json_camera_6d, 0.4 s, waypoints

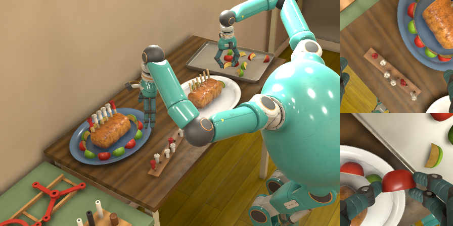R 272 -234 2094, 8 79 61, 94 -26 22, 37, tips 0 -27 146, 12 30 147, -12 24 146. L -91 -5 1592, -16 78 61, -26 -63 73, 126, tips 0 75 145, 12 -74 147, -12 -74 147. Base. Camera 2048, -6 -79 -61
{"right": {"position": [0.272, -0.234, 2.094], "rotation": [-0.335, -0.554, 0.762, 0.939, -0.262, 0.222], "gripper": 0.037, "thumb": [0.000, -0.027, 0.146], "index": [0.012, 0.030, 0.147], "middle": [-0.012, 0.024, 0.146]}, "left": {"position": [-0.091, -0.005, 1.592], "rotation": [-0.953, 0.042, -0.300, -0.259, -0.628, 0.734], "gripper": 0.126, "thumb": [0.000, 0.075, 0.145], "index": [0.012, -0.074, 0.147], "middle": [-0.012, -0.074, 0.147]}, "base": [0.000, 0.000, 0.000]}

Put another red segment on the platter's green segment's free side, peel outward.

{"right": {"position": [0.129, -0.199, 2.061], "rotation": [-0.606, -0.453, 0.654, 0.793, -0.411, 0.450], "gripper": 0.023, "thumb": [0.000, -0.021, 0.144], "index": [0.012, 0.020, 0.145], "middle": [-0.012, 0.025, 0.146]}, "left": {"position": [-0.091, -0.005, 1.591], "rotation": [-0.953, 0.043, -0.299, -0.259, -0.629, 0.733], "gripper": 0.126, "thumb": [0.000, 0.075, 0.145], "index": [0.012, -0.074, 0.147], "middle": [-0.012, -0.074, 0.147]}, "base": [0.000, 0.000, 0.000]}
